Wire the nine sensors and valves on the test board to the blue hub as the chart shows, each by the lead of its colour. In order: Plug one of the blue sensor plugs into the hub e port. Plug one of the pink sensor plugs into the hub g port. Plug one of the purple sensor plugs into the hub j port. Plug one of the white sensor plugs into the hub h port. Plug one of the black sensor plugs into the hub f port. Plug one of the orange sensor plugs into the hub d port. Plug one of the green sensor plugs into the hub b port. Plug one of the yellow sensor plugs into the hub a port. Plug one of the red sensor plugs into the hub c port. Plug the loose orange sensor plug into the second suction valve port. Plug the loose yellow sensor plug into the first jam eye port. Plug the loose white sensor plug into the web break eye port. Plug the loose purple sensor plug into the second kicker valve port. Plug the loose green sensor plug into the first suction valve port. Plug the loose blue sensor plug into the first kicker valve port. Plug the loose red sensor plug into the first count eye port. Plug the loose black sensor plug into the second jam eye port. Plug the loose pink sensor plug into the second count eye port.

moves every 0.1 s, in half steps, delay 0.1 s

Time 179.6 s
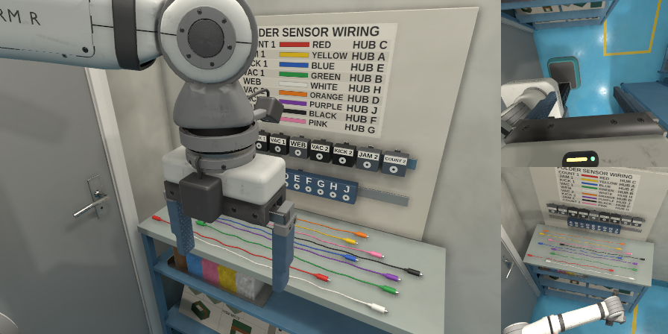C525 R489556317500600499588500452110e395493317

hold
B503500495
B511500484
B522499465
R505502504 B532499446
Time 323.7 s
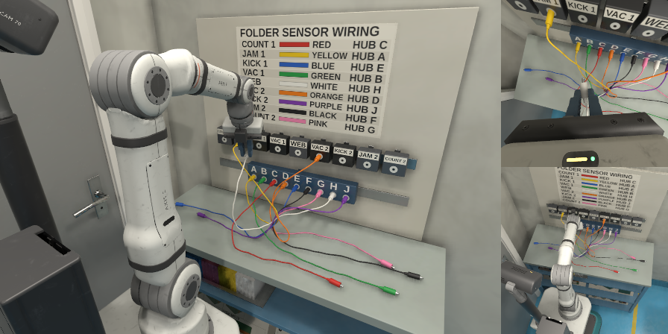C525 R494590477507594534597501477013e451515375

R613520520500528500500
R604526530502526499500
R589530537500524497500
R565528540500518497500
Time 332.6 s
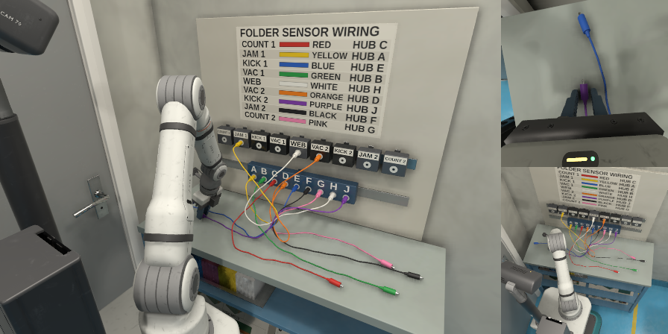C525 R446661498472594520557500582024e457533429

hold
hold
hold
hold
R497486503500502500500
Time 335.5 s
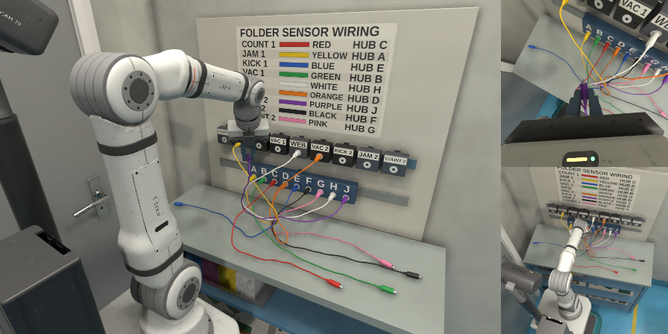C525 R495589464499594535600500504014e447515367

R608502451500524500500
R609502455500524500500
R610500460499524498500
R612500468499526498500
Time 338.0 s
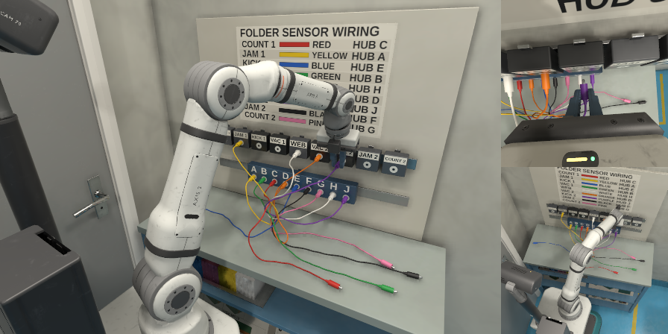C525 R562599470517594530587500450014e481523396

R510500515
R510500515
R510500515
R510498515500500500500
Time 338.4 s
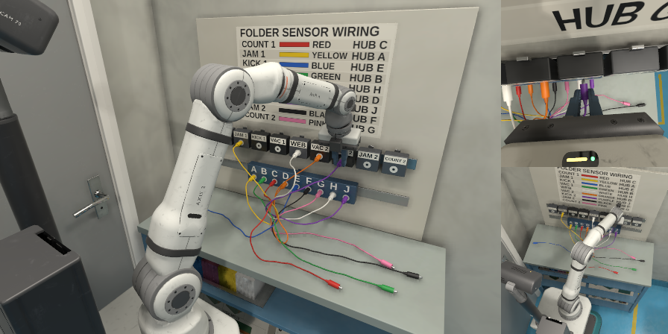C525 R564600473517594529586500449014e483524399

R511498517
R511500519
R511500519
R510500515
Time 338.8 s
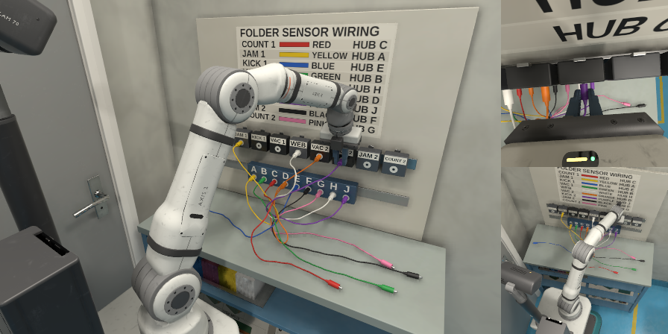C525 R565600475516595528586500449014e485526401

R509500514
R506500508
R501500502
R499500498
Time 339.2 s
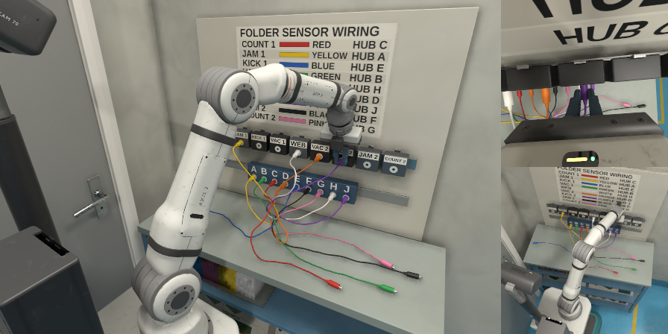C525 R565600475516595528586500449014e485526401

R498498494
R498498494
hold
hold
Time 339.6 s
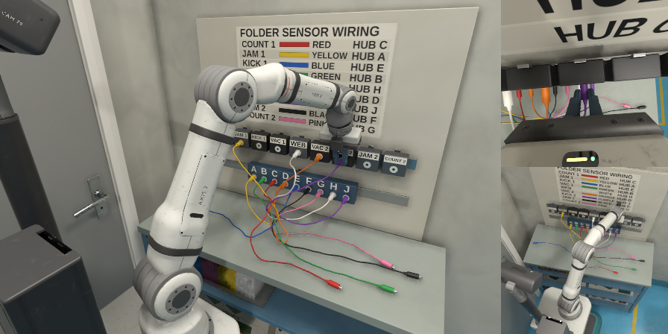C525 R565600475518594529586500449014e484525400

R498498494498500501511
hold
hold
R498498494500500500500
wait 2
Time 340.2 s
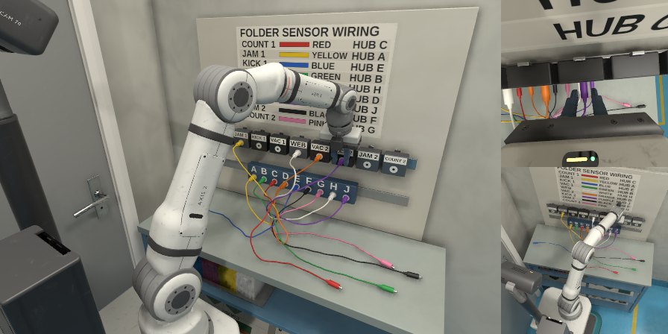C525 R565599474517594529586500449025e484525399

R500496497
R499486493500502500500
R500472482498508501500
R502458465498516501500
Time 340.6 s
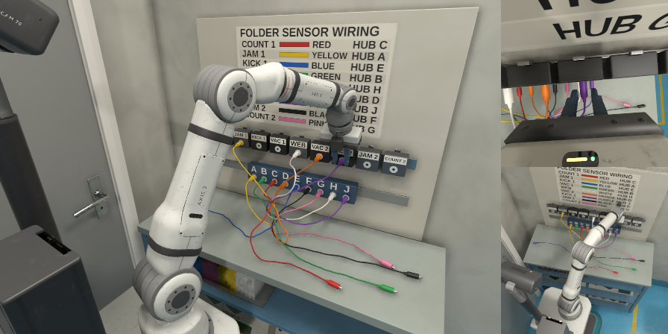C525 R565599474517594529586500449025e484525399

R506456445498526501500
R513464429497534503500
R518480419495536504500
R523496415495538504500
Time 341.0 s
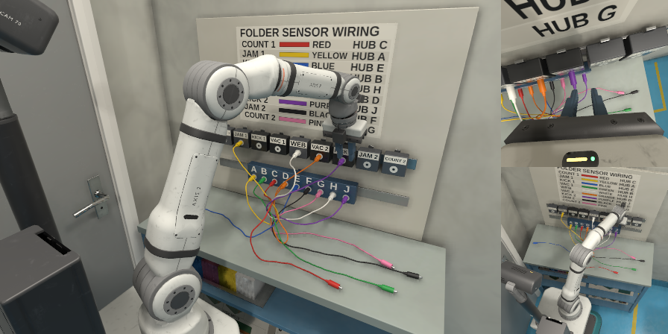C525 R566590464521595524576500435025e480522394

R523508413495538504500
R523520415497538505500
R524534420497538505500
R522544424498540504500
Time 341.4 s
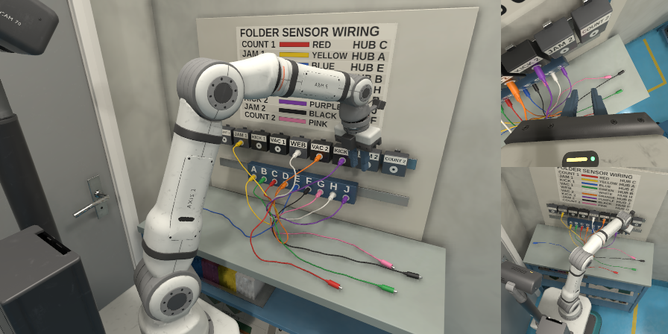C525 R571591446523596516556500417025e478520389

R520550428497538503500
R517556431498538504500
R518562435497538505500
R517566439497538505500
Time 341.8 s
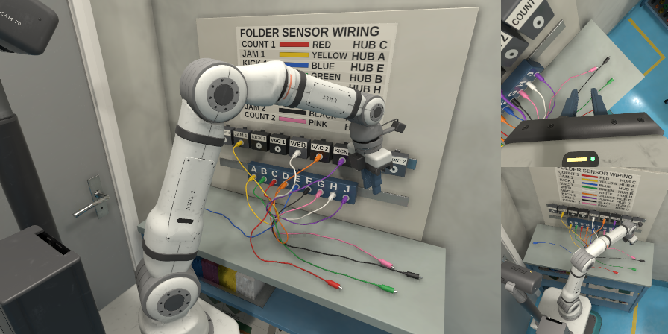C525 R575602431524597508531501405025e480521386

R516568445498538504500
R513572447500540506500
R513574450500540506500
R511576454501538504500
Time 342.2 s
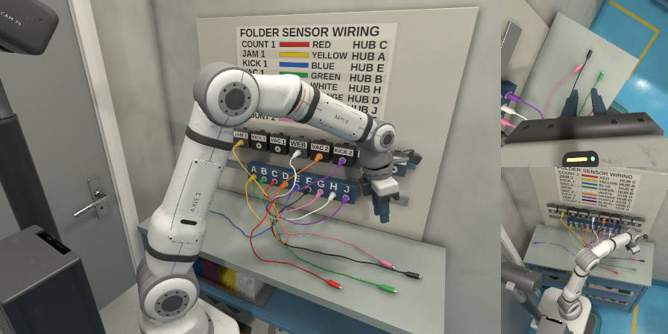C525 R579616419521598501503500400025e486523386

R509578458501538504500
R509580464501538504500
R508582469500538506500
R506580476501536504500
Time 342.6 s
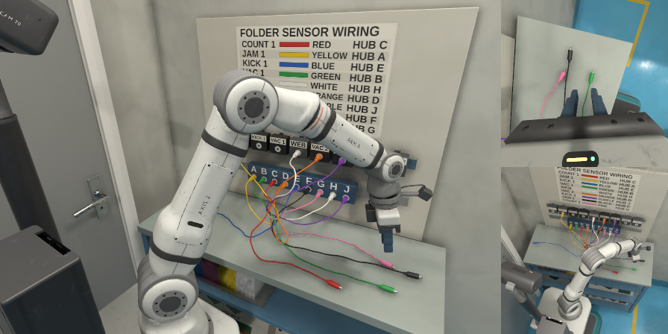C525 R581632410517598496476501403025e495526386

R503574482501532504500
R502564487501528502500
R502548493501522502500
R499530498501514502500
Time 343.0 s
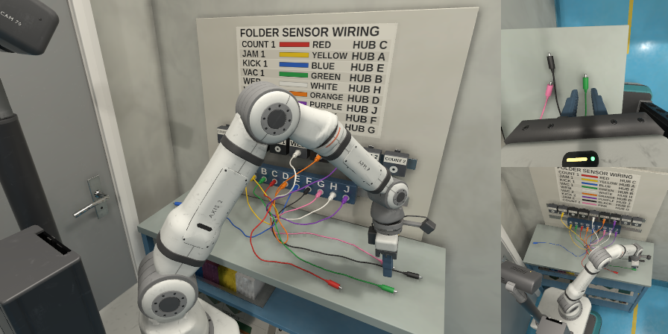C525 R582648406513599493453500411025e504532388

R500514500
hold
hold
hold
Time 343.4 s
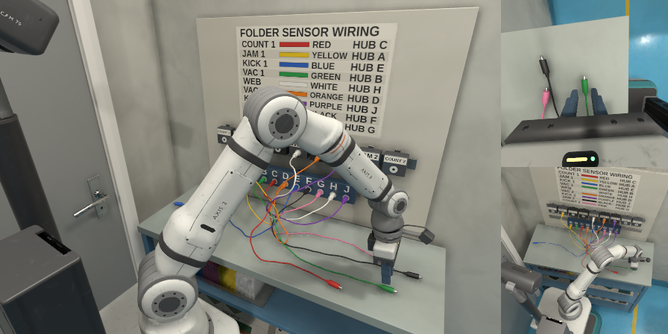C525 R582652406512599493448500415025e506534389

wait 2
R499508498
R499518498
R502530499
R502538499
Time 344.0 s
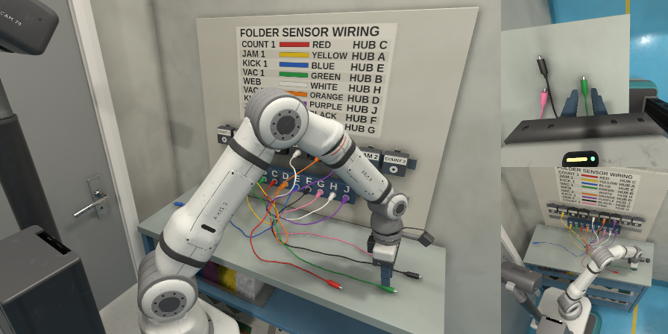C525 R582654405512599493448500414025e507534389

R502534499500498500500
R502524499
R500512500
hold
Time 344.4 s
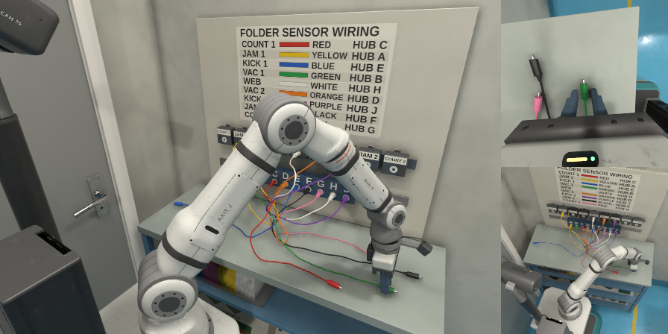C525 R582661405512599493449500414025e510537390

hold
R500498500500500500476
hold
hold
hold
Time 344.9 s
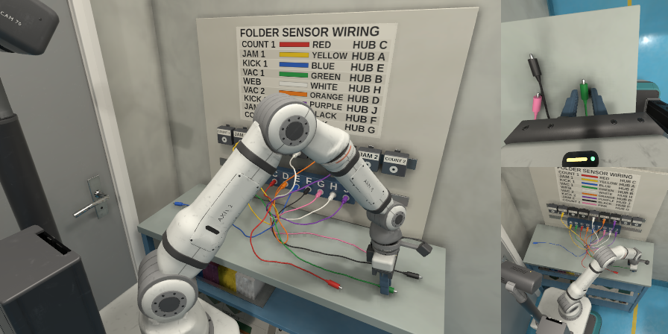C525 R582661405512599493449500414025e511537390

hold
hold
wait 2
R503486497500498500500
R506470495500496500500
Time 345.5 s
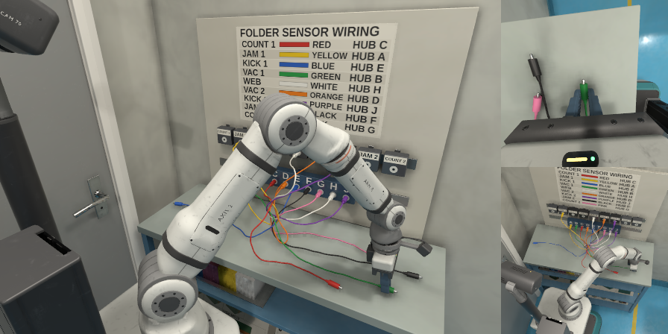C525 R582661405512599493449500414014e511537390

R514444488500488500500
R518424485500482500500
R508408485500476500500
R488404492500470500500
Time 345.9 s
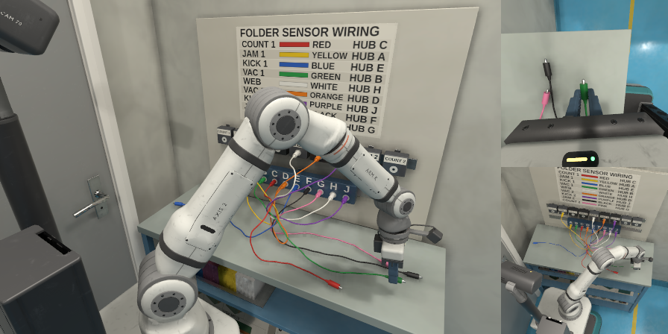C525 R585648403513599494457500409014e507534387

R460406505500468500500
R439410515500468500500
R424414522500468500500
R420418523498468501500
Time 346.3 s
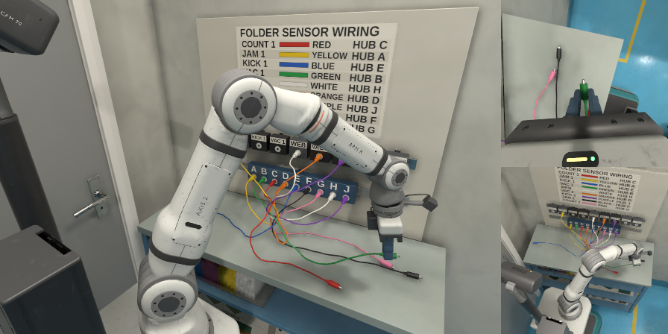C525 R578631404514599497476501403014e493525384

R417422526498470501500
R417424528500470503500
R416426534501468502500
R417430541501468502500
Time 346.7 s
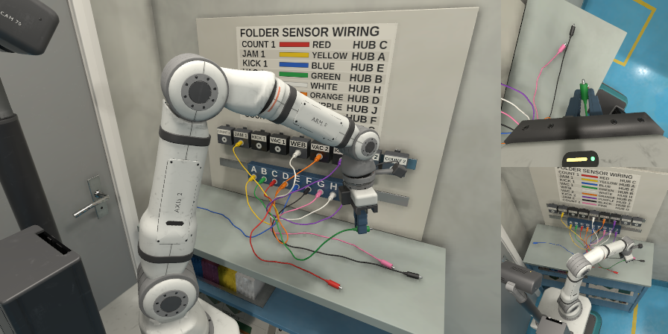C525 R559613410514599500501500400014e473518380

R418436551500470500500
R421438559500470500500
R425444569498468501500
R430452578500468503500
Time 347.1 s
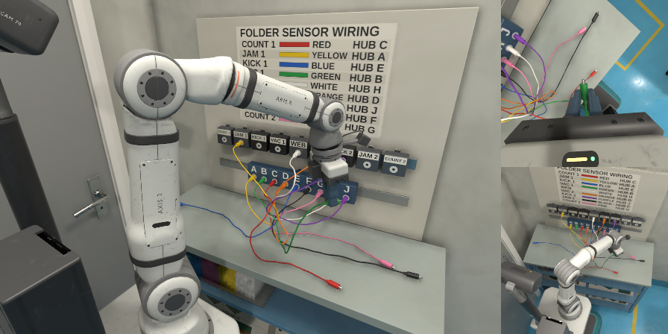C525 R542599420514599503523500403014e457515375

R433460588501468502500
R438466594501470502500
R445474602501470502500
R451482607501468502500
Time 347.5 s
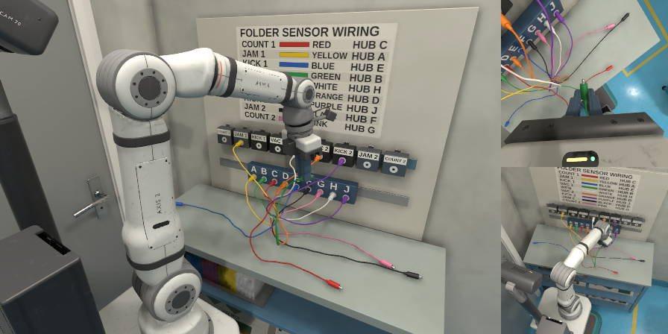C525 R528591438513599506545499411014e452515374

R458490611501468502500
R461496612501468502500
R466502615500470500500
R467506616500470500500
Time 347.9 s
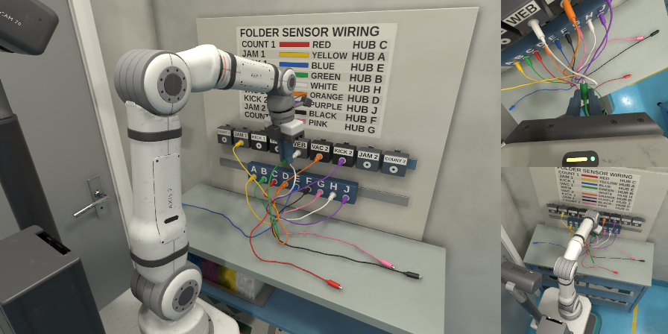C525 R520589458511599508562500421014e457515381

R469512615501468502500
R474518611503468500500
R480526603503472500500
R485530591500476500500
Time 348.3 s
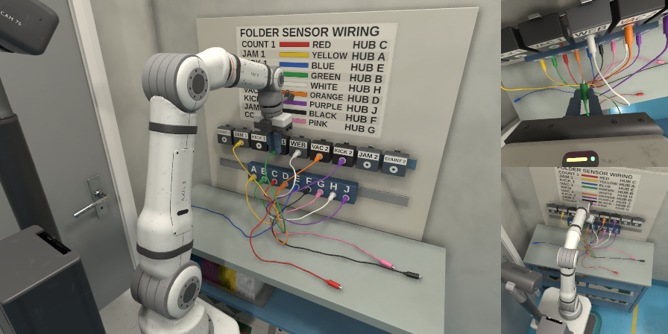C525 R513592483509599511579500439014e463518394

R494534570500482500500
R500532550502490499500
R502524527503494500500
R502514514
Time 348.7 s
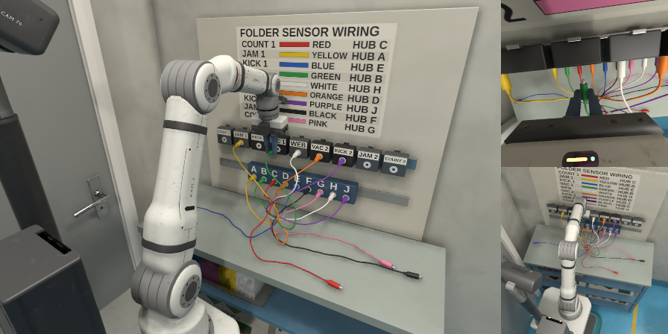C525 R512598497508599512586500448014e467522407

R502506506
hold
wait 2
R500500500
hold
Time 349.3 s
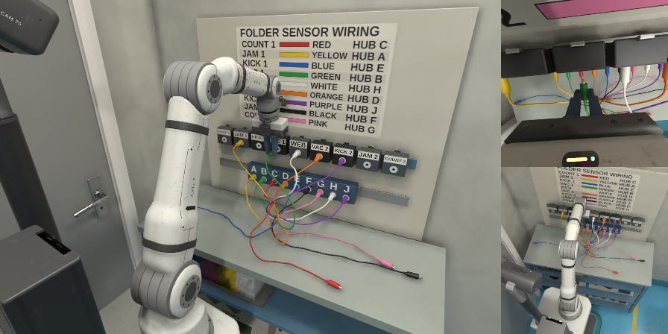C525 R512600498507599512586500449014e468523408

hold
R506500510500498500500
R513500518
R515502521
R511500517
R507498515
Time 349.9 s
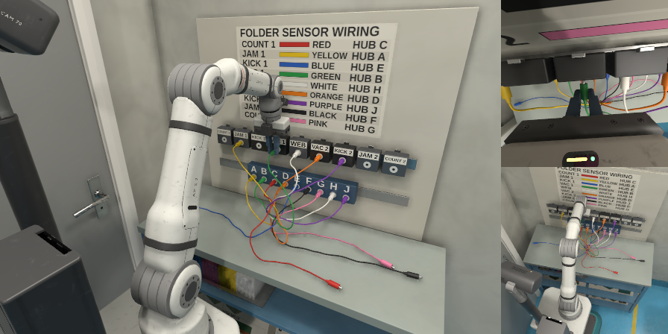C525 R514600501507599512586500450014e470525411

R510500518
R510500518500500500500
R510500518
R510500518
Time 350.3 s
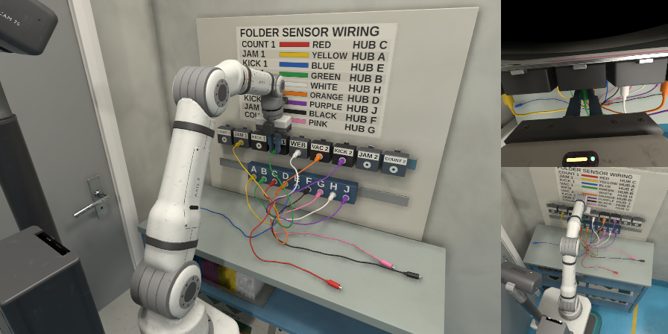C525 R516600504506599511586500450014e471527415

R511500519
hold
hold
R507500512
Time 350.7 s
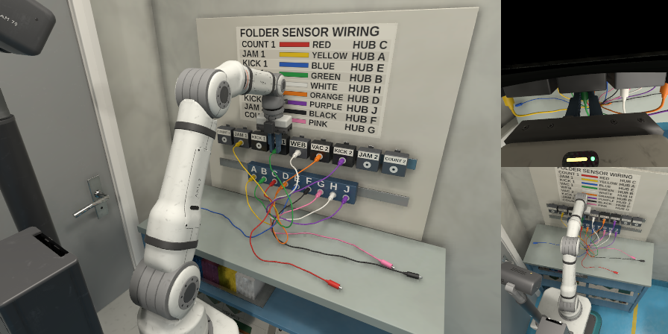C525 R516600504505599509587500450014e472528416

R504500507
R503500503
R500500500
hold
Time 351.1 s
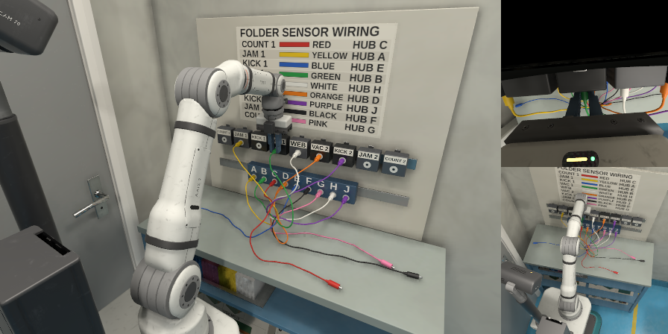C525 R516600504506599511587500450014e472527415

R499500498
hold
hold
R500500500500500500511
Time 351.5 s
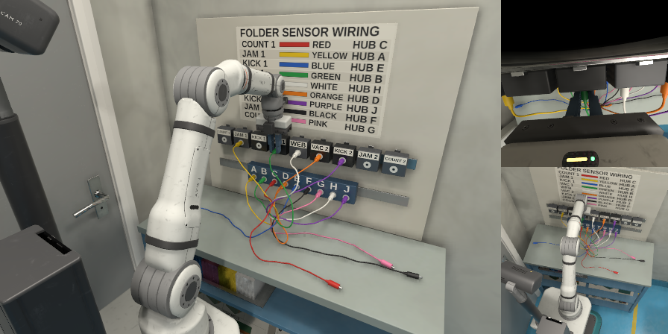C525 R516600504507599512587500450014e471526414

hold
hold
hold
R499498498
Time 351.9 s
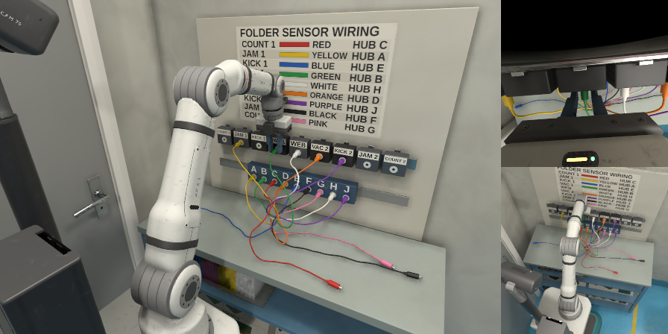C525 R516600504507599512587500450024e471526414

R495488497500498500500
R488476495500494500500
R472462492502488499500
R453454490502480499500
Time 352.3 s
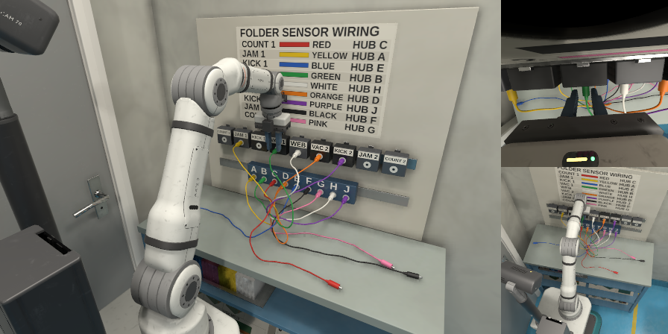C525 R514597503506599512588500452025e470526413

R428458490503470497500
R411472494504464499500
R403488500504462499500
R400496509504462499500
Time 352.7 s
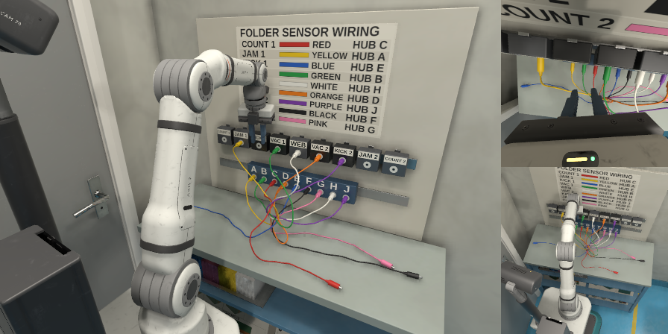C525 R499590501505599516596500472025e464522406

R399500517503462500500
R399500523503462500500
R400502527504462502500
R401502531506462500500
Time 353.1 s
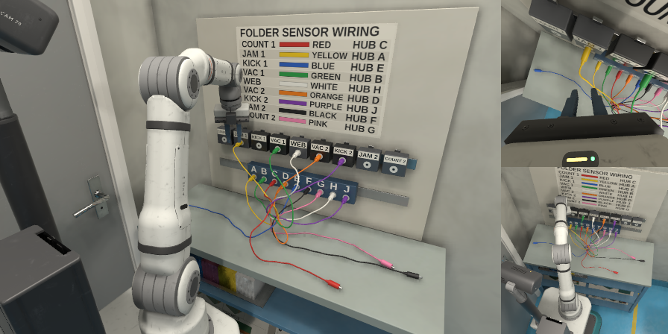C525 R478590505501598519600499500025e458520403

R402504536506462500500
R402508538504462502500
R406516537504462502500
R409526535505462503500
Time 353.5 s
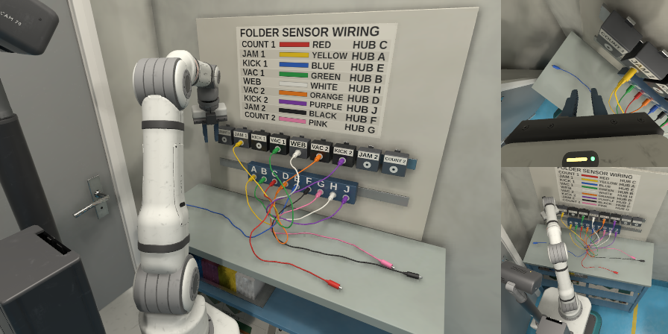C525 R457591512495598521596500527025e453521407

R412540532505462503500
R417552528504462502500
R426564523504462502500
R433572520504462505500
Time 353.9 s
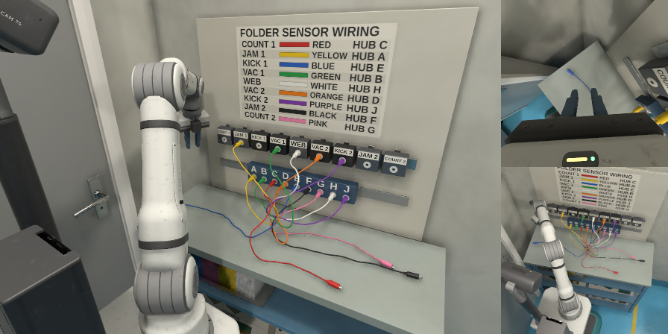C525 R439600519487597522585499552025e450524413

R440580516504462505500
R446586514504462505500
R454590510504462505500
R460592508504462505500
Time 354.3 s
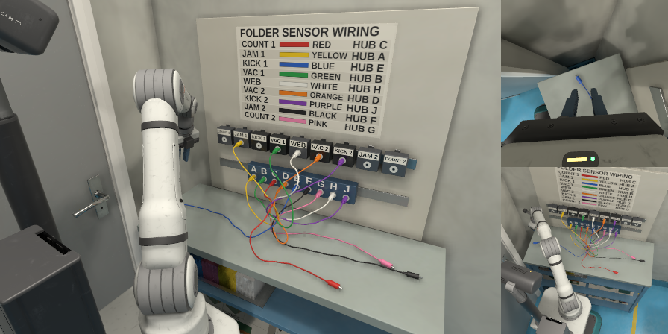C525 R427617522479596519568500573025e447528422

R467596504503462503500
R473596502503462503500
R482590497504464505500
R489584493504466505500
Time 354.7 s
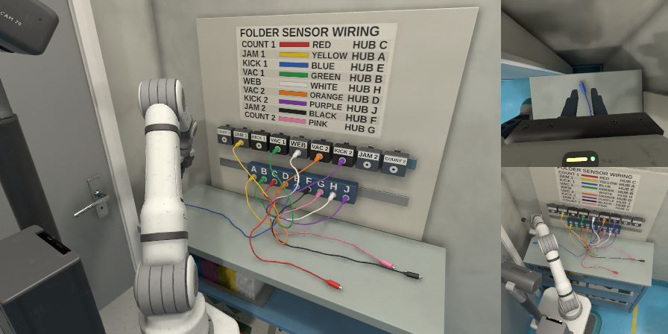C525 R420637522472595514545500589025e445535432

R501568492503472503500
R506554492501480502500
R508534494501488502500
R503520495500492500500
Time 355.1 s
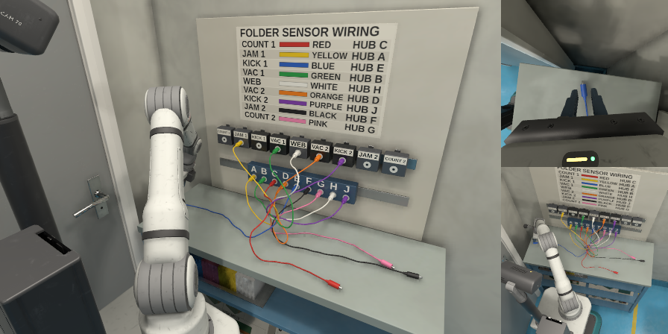C525 R421651521468594510529500596025e445540439

R502508496500496500500
hold
hold
hold
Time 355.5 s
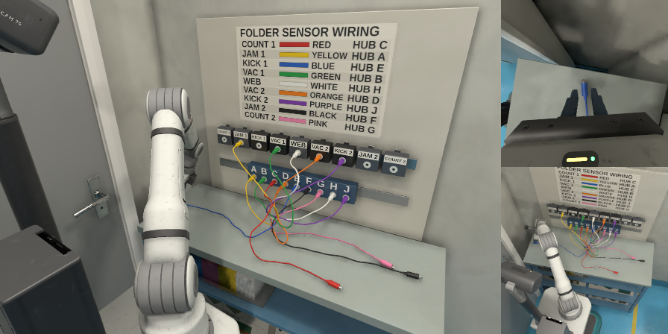C525 R421652520467594509526500597025e446541440

hold
R500506500
R500516500
R500530500500498500500
R500538500
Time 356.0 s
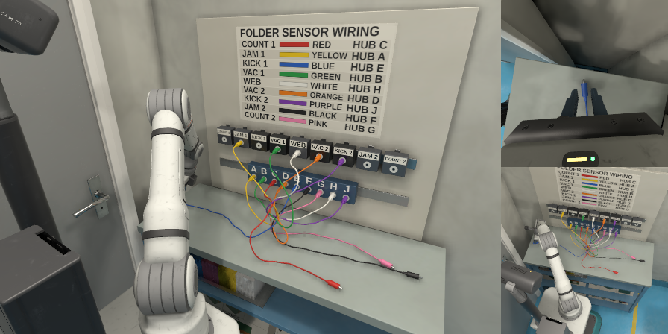C525 R421655520467594509526500597025e446542441

R500534500
R500522500
R500510500
hold
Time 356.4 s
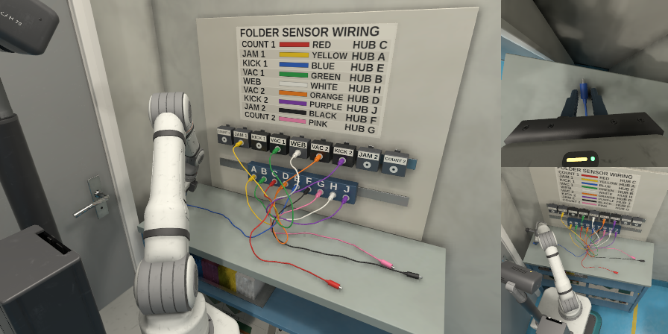C525 R421660520467594509525500597025e445545443

hold
R500498500500500500476
hold
hold
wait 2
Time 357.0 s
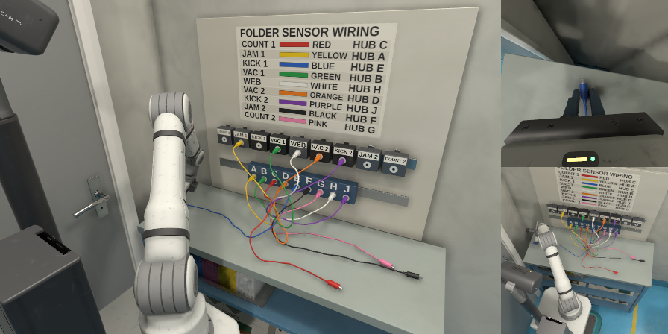C525 R421661520467594509525500597015e445545444

hold
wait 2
R498490501500502500500
R497476503500504500500
R488454507500512500500
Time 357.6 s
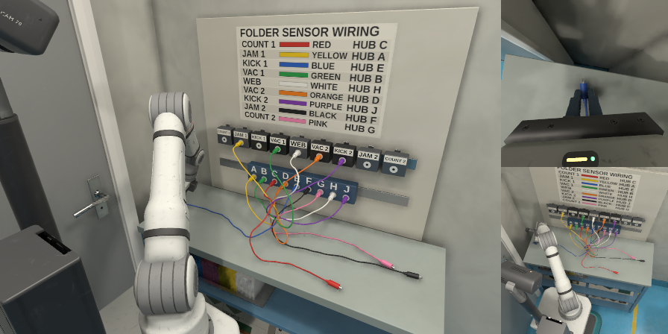C525 R421659520467594509526500596013e445545443

R482438513500522500500
R479426515500530500500
R488422513500536500500
R505420509498538501500
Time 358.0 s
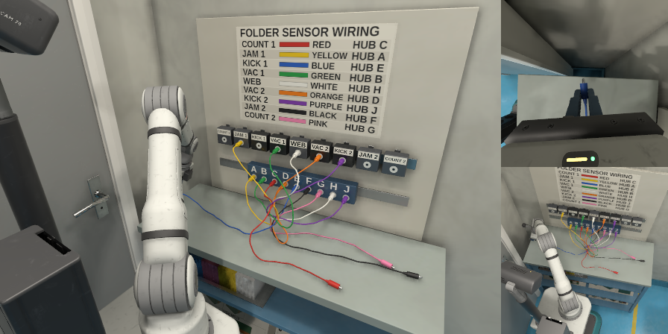C525 R417647523469594515542500591013e444540438

R523418502498538501500
R537420495500538500500
R543422489500540500500
R549424487500540500500
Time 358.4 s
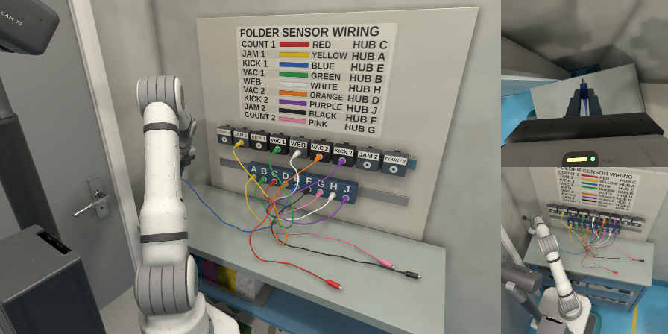C525 R422630523474594523565500576013e445532429

R552426487500540500500
R554428486499538498500
R554430483499538498500
R558432482500538500500
